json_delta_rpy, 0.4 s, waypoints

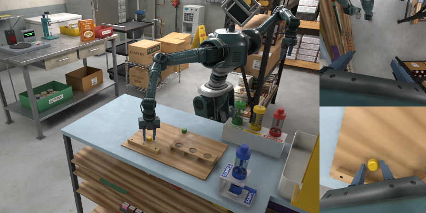R 56 -722 29, 0 0 -100, 57 82 0, 41. L 304 246 351, 0 0 -100, -1 100 0, 110. Base. Camera 963 -1516 861, -64 61 -47, 69 73 1

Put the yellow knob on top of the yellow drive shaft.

{"right": {"position": {"x": 0.0, "y": 0.0, "z": -2.0}, "grip": 0.01}, "left": {"position": {"x": -0.2, "y": 0.5, "z": 0.6}, "rotation": {"roll": 0.1, "pitch": 0.1, "yaw": -0.4}}, "base": {"forward": 0.0, "left": 0.1, "turn_left": 0.0}}
